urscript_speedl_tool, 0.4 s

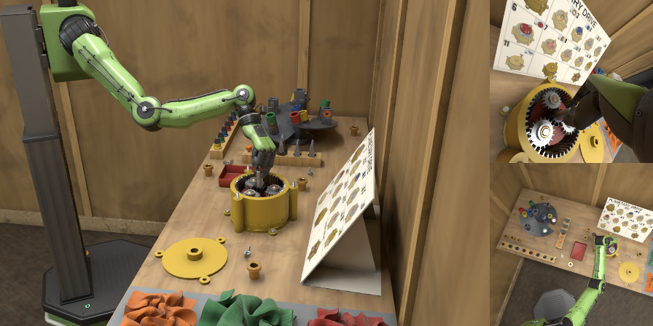R 31 628 1236, -17 98 -13, 61 0 -79, 7, tips 15 31 124, 15 60 125, 7 45 63, -10 44 55. Base. Camera 782, -1 44 90, 100 2 0

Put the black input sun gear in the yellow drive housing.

speedl(in_tool([0.002, 0.001, 0.019, 0.00, 0.01, -0.03]), a=5)
rq_move(255)
set_thumb([0.000, 0.000, 0.000])
set_index([0.000, 0.000, 0.000])
set_middle([0.000, 0.000, 0.000])
set_ring([0.000, 0.000, 0.000])
set_base([0.000, 0.000, 0.000])
